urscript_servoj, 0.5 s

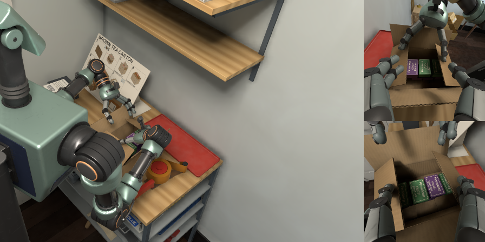R joints 4 0 111 42 -87 32, 502 -85 151, 35 66 -66, 91 -42 6, 126, tips 0 -73 146, 12 74 146, -12 76 146. L joints 34 -7 71 54 -111 11, 527 -5 204, -26 -80 -54, -96 26 9, 96, tips 0 59 146, 12 -58 147, -12 -51 147. Torso joints 833. Base. Camera -374 -582 1178, 71 24 -67, 45 -88 16
servoj([0.0612, 0.0082, 1.9369, 0.7340, -1.5248, 0.5539]) # right
rq_move(0) # right
set_thumb([0.000, -0.073, 0.146]) # right
set_index([0.012, 0.074, 0.146]) # right
set_middle([-0.012, 0.076, 0.146]) # right
servoj([0.6020, -0.1223, 1.2343, 0.9476, -1.9425, 0.1906]) # left
rq_move(61) # left
set_thumb([0.000, 0.059, 0.146]) # left
set_index([0.012, -0.058, 0.147]) # left
set_middle([-0.012, -0.051, 0.147]) # left
set_torso([0.833])
set_base([0.000, 0.000, 0.0000])

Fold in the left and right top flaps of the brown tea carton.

servoj([0.0908, -0.0489, 1.8913, 0.5962, -1.6001, 0.5474]) # right
set_thumb([0.000, -0.072, 0.146]) # right
set_middle([-0.012, 0.073, 0.147]) # right
servoj([0.5138, 0.1684, 1.3140, 1.2716, -1.8434, 0.1899]) # left
rq_move(54) # left
set_thumb([0.000, 0.060, 0.145]) # left
set_middle([-0.012, -0.057, 0.147]) # left
set_base([0.000, 0.000, -0.0005])
